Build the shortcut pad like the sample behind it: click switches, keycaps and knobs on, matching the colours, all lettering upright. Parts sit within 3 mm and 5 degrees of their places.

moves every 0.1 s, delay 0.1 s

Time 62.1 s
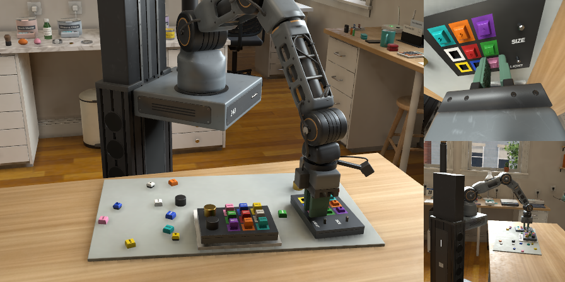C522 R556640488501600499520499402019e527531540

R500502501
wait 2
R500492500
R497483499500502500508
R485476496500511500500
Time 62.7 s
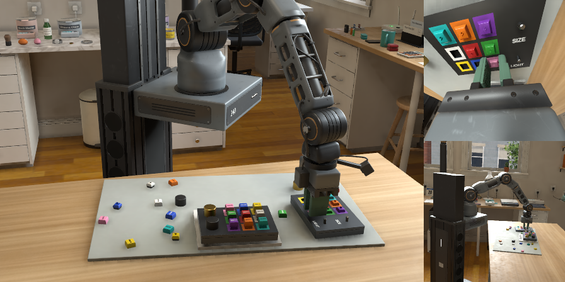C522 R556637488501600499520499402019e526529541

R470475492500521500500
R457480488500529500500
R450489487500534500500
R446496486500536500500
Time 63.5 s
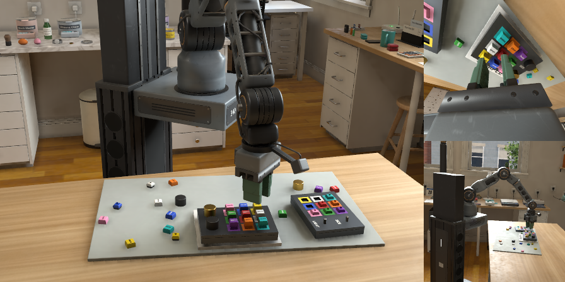C522 R518627478500600500434500425027e504521538

R446503486500537500500
R446507486500537501500
R449513486500535501500
R458521488500529500500
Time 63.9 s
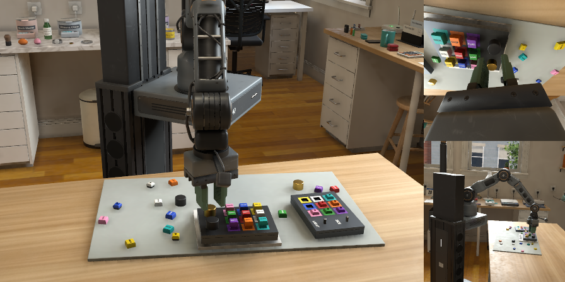C522 R494629472500600500404500472027e492525534

R469527491499521500500
R482525495499512501500
R493519498500505501500
R498513500
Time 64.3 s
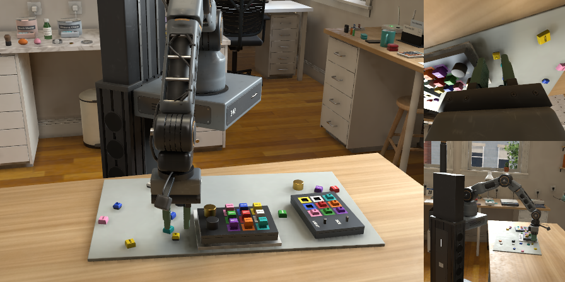C522 R482638469500600499400500500027e487533530

R500507500
hold
hold
hold
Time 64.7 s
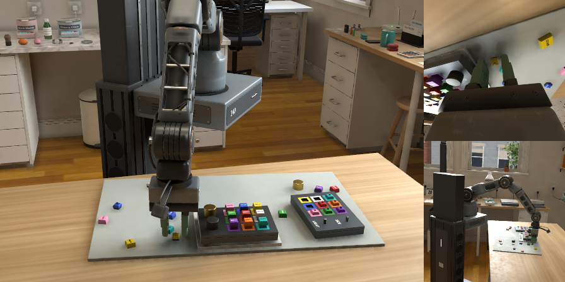C522 R482641469500600500400500500027e487534530

R500506500
R500511500500499500500
R500511500
R500507500
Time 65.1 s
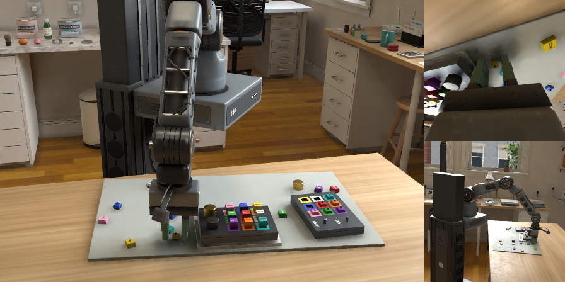C522 R482644469500600500400500499027e486536529

R500504500
hold
hold
R501501500500499500473
hold
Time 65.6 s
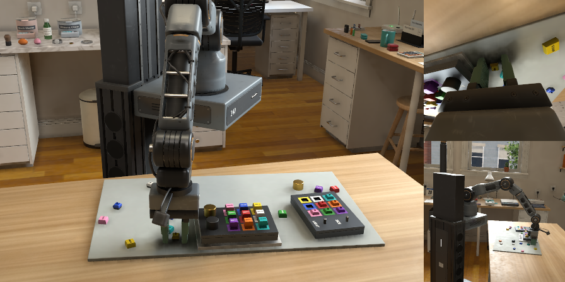C522 R482645469500600500400500499027e487537529

R500501500
hold
hold
hold
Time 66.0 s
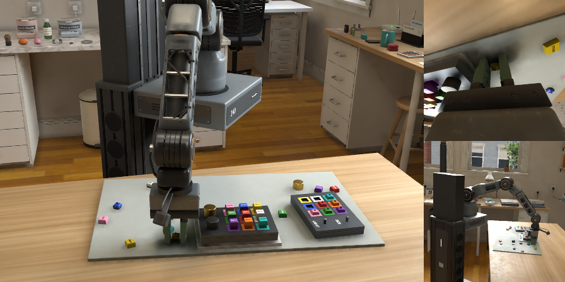C522 R482645469500600500400500499015e486537529

hold
hold
R500492500
R502481501
R508469504
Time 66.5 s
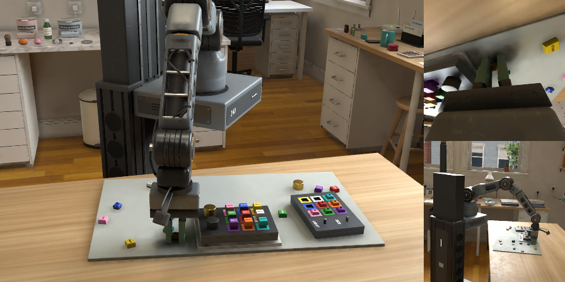C522 R482642469500600499400500499014e487534530

R517463508500499500500
R531466514500498500500
R544475520500497500500
R552486524500496500500
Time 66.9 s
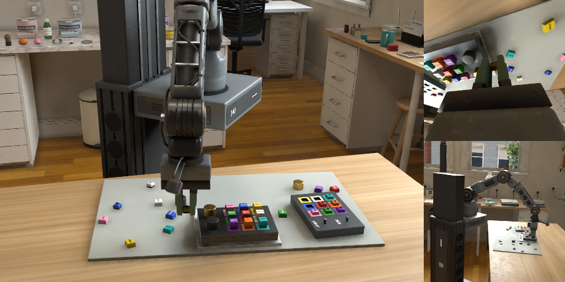C522 R492627473500600499400500497014e494520537

R554494525501496499500
R555499526501496499500
R556501526500496500500
R556502526500496500500
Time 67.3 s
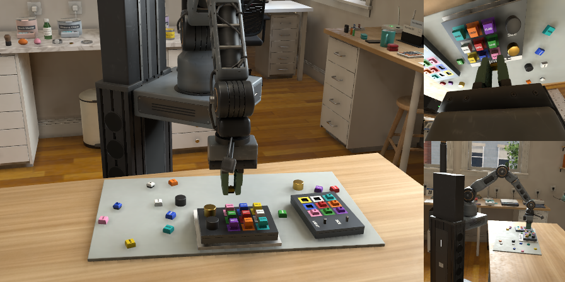C522 R516624484500600499400500490014e506515543

R555502525500496499500
R554505525500496499500
R553510525501496500500
R545517521501496500500
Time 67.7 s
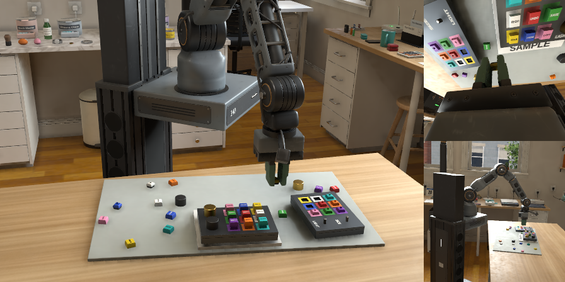C522 R541625496500600499401500484014e519515548

R534522515500497499500
R520522509
R509519504
R503512501
